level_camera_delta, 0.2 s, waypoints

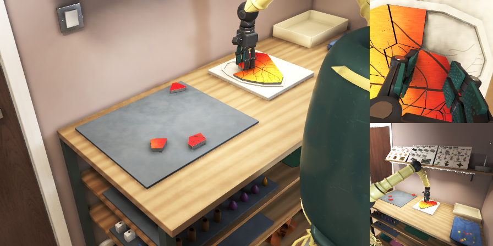R 243 800 1651, 1 100 1, -44 -1 90, 51. Base. Camera 855, -2 56 83, 100 3 0

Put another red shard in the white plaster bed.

R501507501493500496491 B500500500
